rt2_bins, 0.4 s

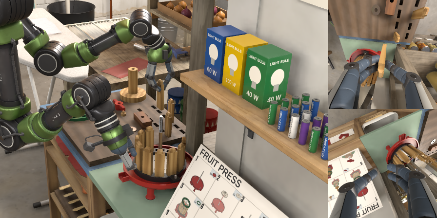R 329 -478 1032, 48 22 -85, 13 94 31, 22, tips 0 -20 145, 12 19 147, -12 19 146. L 597 -110 1046, -4 -18 -98, 100 5 -5, 7, tips 0 11 145, 12 -12 146, -12 -12 146. Base. Camera -115 -1528 1773, 41 79 -46, 90 -44 3

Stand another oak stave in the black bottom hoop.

0 128 128 128 128 128 128 211 128 128 128 128 128 128 128 128 128 123 55 110 128 131 126 255 128 129 129 128 127 129 128 127 129 128 128 128
